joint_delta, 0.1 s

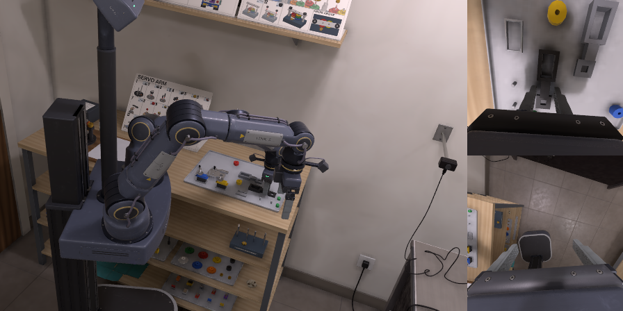R joints -16 30 -7 72 -16 82 13, 528 -190 359, 0 0 -100, 0 -100 0, 110. L joints -12 79 -64 69 54 56 117, 572 335 20, 0 0 -100, 33 94 0, 34. Torso joints 583. Base. Camera 272 -1218 1136, 7 85 -52, 99 -1 13

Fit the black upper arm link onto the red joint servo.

L500500500500500501501474 B500500500
